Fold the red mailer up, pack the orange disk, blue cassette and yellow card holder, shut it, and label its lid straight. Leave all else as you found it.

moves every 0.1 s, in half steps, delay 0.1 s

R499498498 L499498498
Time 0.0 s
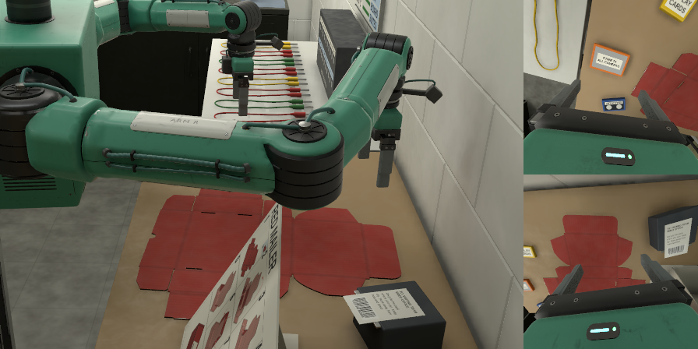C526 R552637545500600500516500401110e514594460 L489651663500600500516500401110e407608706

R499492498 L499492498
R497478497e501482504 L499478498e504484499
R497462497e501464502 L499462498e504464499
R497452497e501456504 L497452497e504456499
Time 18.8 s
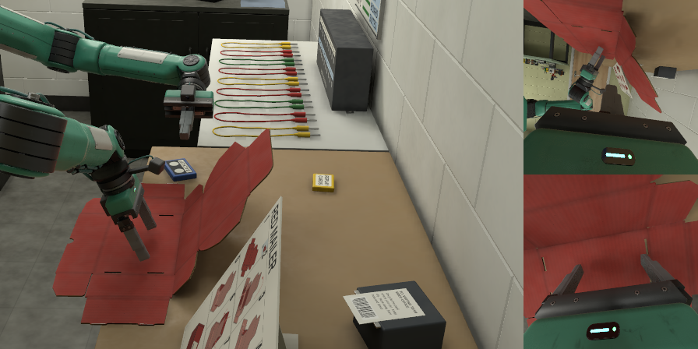C526 R448685553528596500504499400110e420591469 L454652615496541409600494492000e368628700

R513510479501500544500 L413520485553532446500
R501524488501500524500 L417522484556534442500
R497532496 L417520484557534443500
R496532498 L421518486555532444500
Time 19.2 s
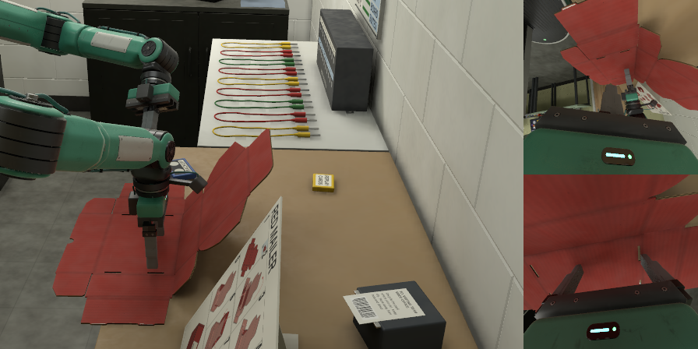C526 R451688550500600500504500400110e420595470 L435657612500575434586465461000e362619708

R498524498 L423518486555532444500
R498520498 L428518483555532446500
L433526472555534450500
L437536458552536456500
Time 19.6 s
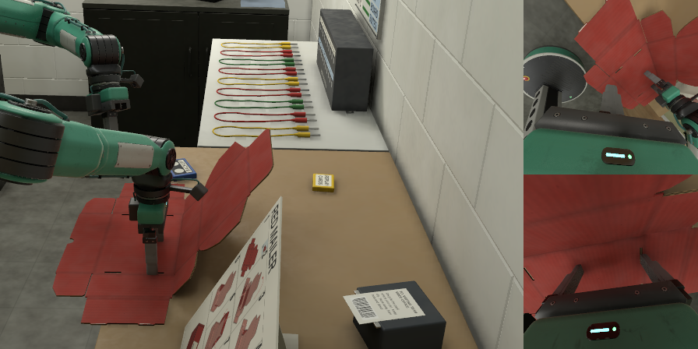C526 R451690550501600500504500400110e419596471 L418661608524591467555459427000e363619707

L443544443547534463500
L450550433540532473500e565568415
L453556428537532480500e567566401
L455558426536530482500e562566391
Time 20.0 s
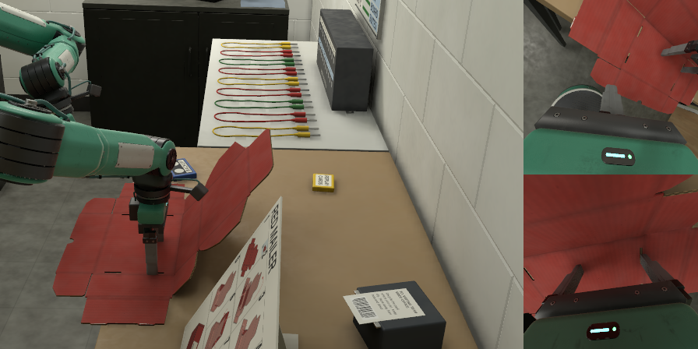C526 R451690550500600500504500400110e420596471 L405672595541591489524478406000e376633690

L460554433534526484500e551558396
L468540448526520489500e535542416
L480524467515514494500e521522446
L492510487e507508479
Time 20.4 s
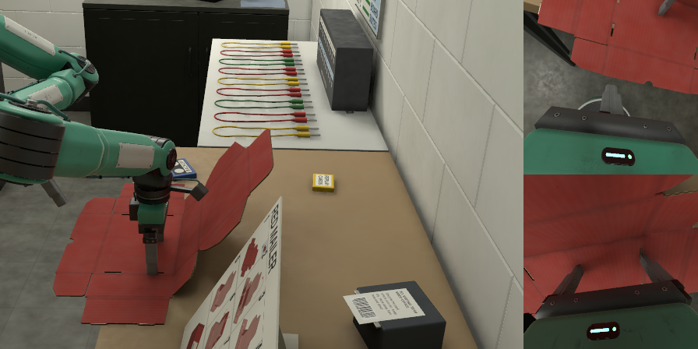C526 R451690550500600500504500400110e420596471 L397683582550587501505498400000e385643671

L498502498502500500500
hold
hold
L509522491499502488500
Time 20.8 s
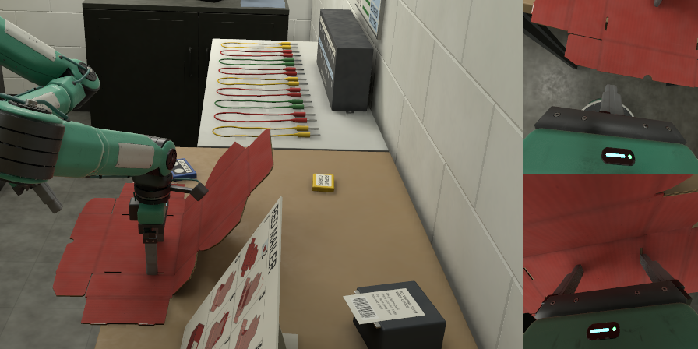C526 R451690550500600500504500400110e420596471 L396683581550586503505500400000e385644670

L518546484499502474500
L531562480500500466500e495522477
L543560479500500466500
L542524487500500480500
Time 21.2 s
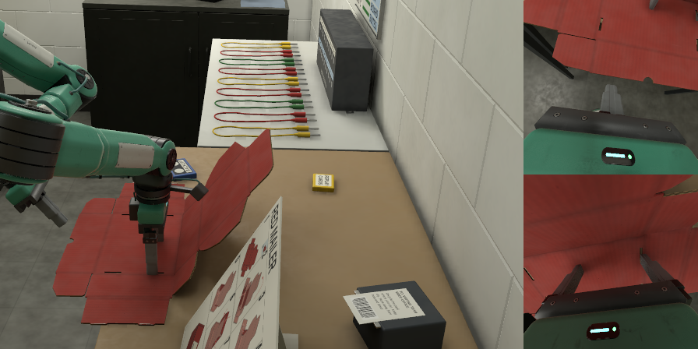C526 R451690550500600500504500400110e420596471 L402694577566575503504500400000e384648666

L536482498501500494500
L530450502e522474505
L526436501e526470505
L538432501e528466505
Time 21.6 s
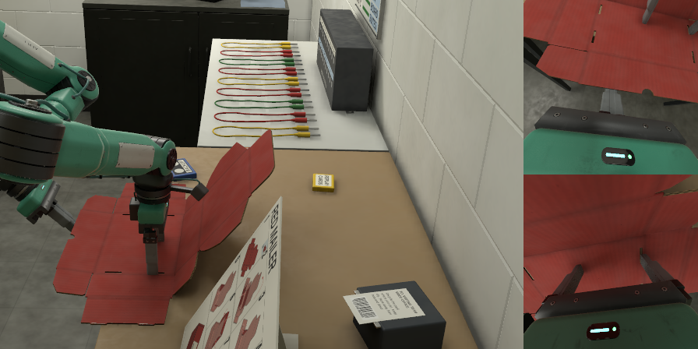C526 R451690550501600500503500400110e420596471 L409689577570571503504500400000e387644666

L552444500e527464507
L566462502e523466509
L576480503e517470510
L580500504e513476510
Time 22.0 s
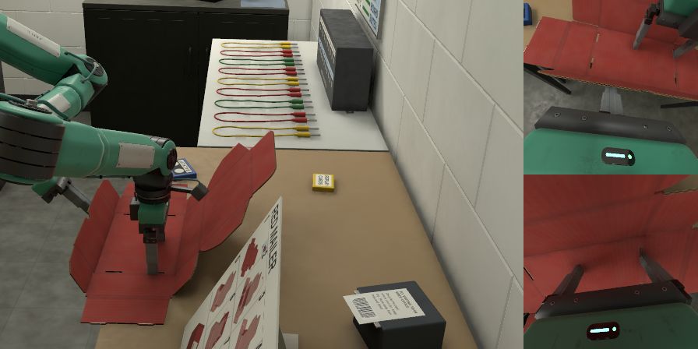C526 R452690550501600501503501400110e420596471 L420680577570571503504500400000e392638668

L574518503e509482505
L560528503
L542528503
L526522501
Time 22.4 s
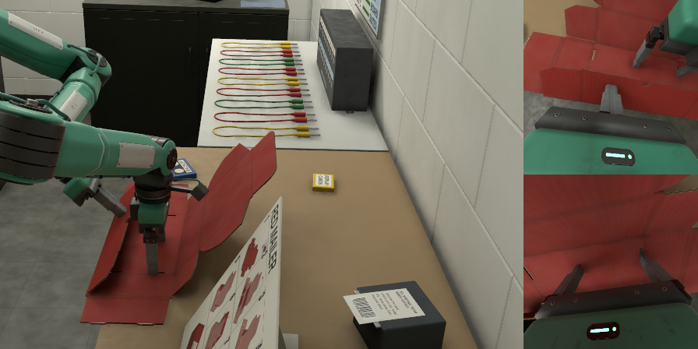C526 R452690550501600500503500400110e420595471 L433683577570571503504500400000e393635668

L516516502
L498502502
L477486503
L454478512e494498515
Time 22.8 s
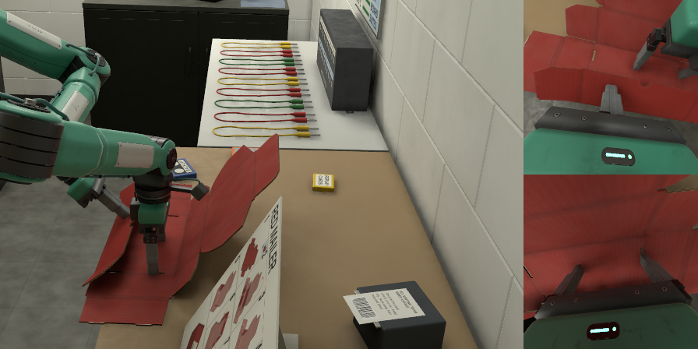C526 R452690550501600500503500400110e420595471 L433682577570571503504500400000e393636669

L436480528498500504500e484496530
L425490551490500517500e462488566
L421500565482502534500e444474596
L433508572478504548500e436452611
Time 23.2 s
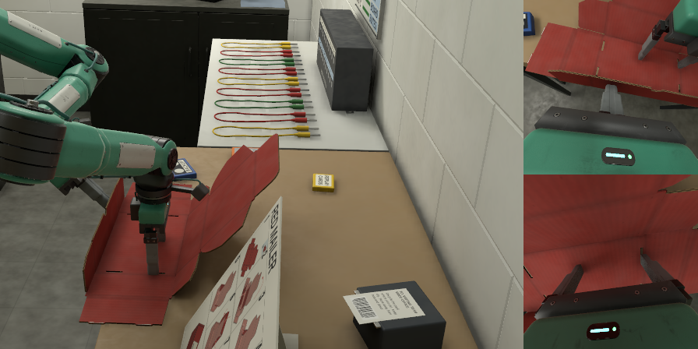C526 R452690550501600500503500400110e420595471 L419679585564577498503495400000e385633682

L453510571477506556500
L478506560481506552500
L499502542487506541500
L505500523491504523500
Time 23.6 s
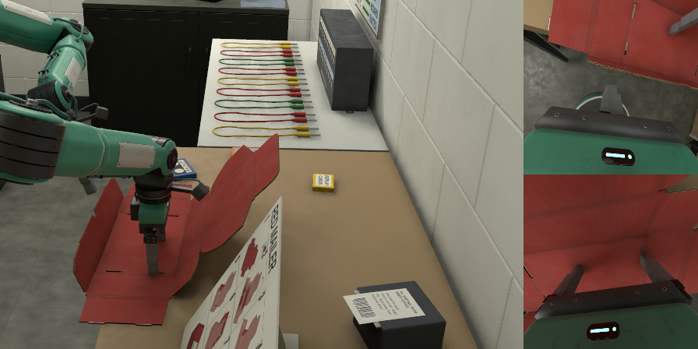C526 R452690550501600500503500400110e420595471 L411681599532593483504481402000e374621700

hold
L498500500500500502500
hold
L504500500
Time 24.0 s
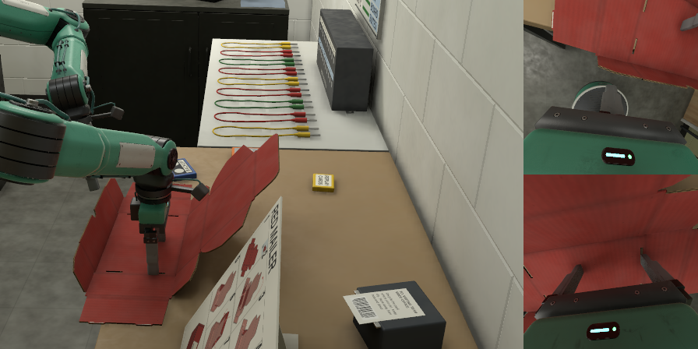C526 R452690550501600500503500400110e420595471 L411681601525595480504479402000e373619701

L523500509499502494500
L542500517496504487500
L559500515489504495500
L568500502483506506500e508482503
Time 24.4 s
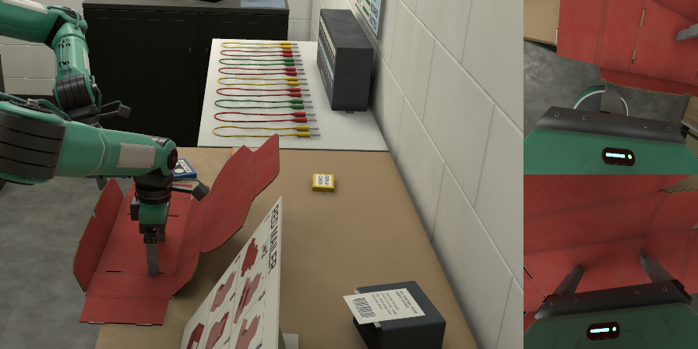C526 R452690550501600500503500400110e420595471 L420681604529593476501475403000e371618703

L569500482477508519500e528486487
L561500461476510527500e544498469
L544498441482512530500e558510451
L525498429489512527500e564514439
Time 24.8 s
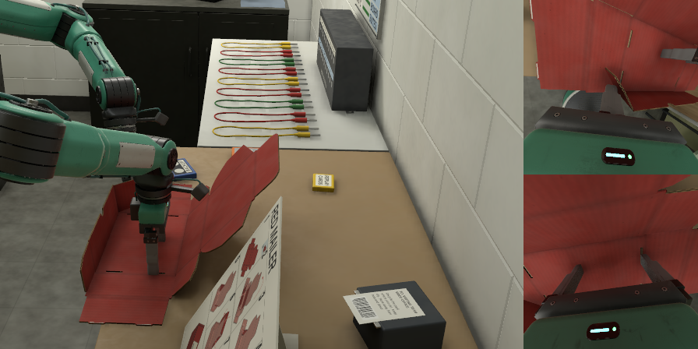C526 R452690550501600500503500400110e420595471 L433681597509591460500460409000e380617697

L499498425496508518500
L477498429
L461498441500500502500
L462500463
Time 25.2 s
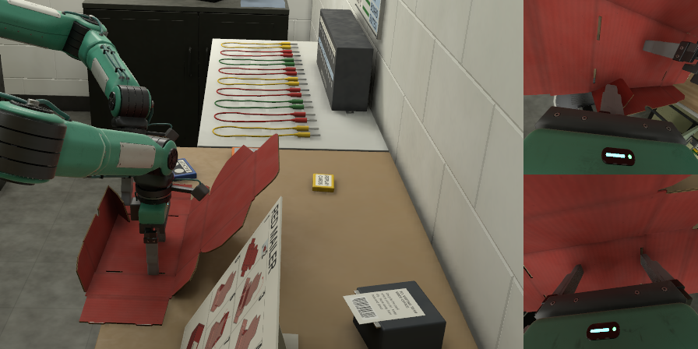C526 R452690550501600500503500400110e420595471 L429681582500591458500458409000e388620688

L494500497
L527500530
L541498558498500498500
L543498574494498497500
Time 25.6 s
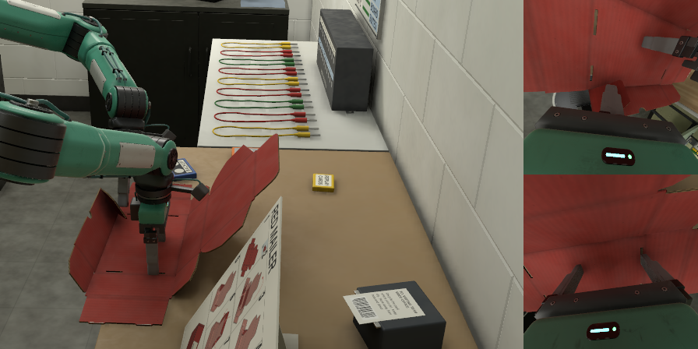C526 R452690550501600500503500400110e420595471 L433681587500590457500457410000e386619690

L555496577482500500500
L569496575474502501500
L582502573472500501500
L588510567476500501500e499514494
